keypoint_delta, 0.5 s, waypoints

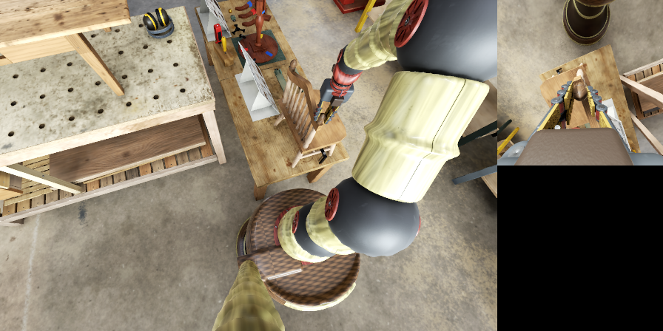R 289 721 484, 0 100 0, -100 0 4, 28. Base. Camera 1236, 0 93 36, 100 0 0

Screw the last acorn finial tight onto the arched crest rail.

R501499500515501499486501500
